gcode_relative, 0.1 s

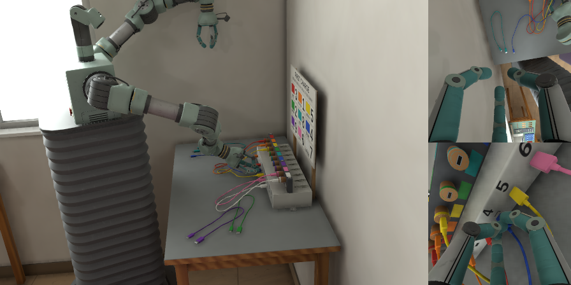R 635 -201 42, 79 -27 -55, -52 18 -84, 4, tips 0 6 139, 12 2 145, -12 1 144. L 599 178 528, 0 0 -100, 0 -100 0, 30, tips 0 23 147, 20 -11 147, -20 -11 147. Camera -118 -1737 902, 32 86 -39, 93 -37 -7

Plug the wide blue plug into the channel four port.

T1 G91 G1 X-2.8 Y1.2 Z-0.7 A0.3 B0.9 C-0.2 S1.6
T1 M100 (thumb) 0.0 -9.8 3.3
T1 M100 (index) 10.5 5.8 5.5
T1 M100 (middle) -10.0 5.8 5.0
T2 G91 G1 X0.4 Y0.0 Z-0.3 A0.0 B0.0 C0.0 S30.5
